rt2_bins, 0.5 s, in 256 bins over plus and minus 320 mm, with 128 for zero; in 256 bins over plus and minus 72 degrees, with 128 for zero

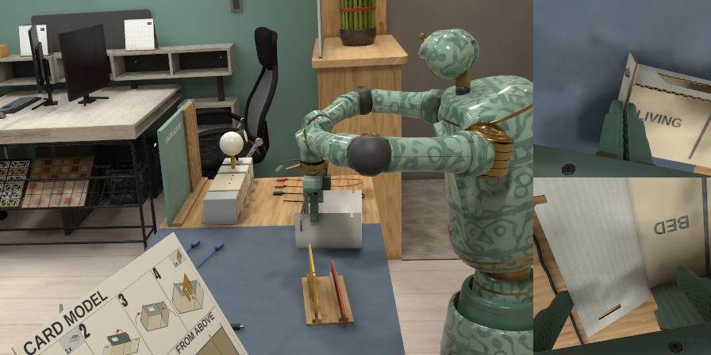R 523 -141 65, -2 4 -100, 3 100 4, 110. L 532 130 93, 2 1 -100, -3 -100 -1, 2. Base. Camera 439 1790 740, 12 -94 -30, -99 -11 -6

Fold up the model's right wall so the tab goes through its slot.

0 129 145 142 128 128 128 0 128 128 128 128 128 128 255 128 128 128
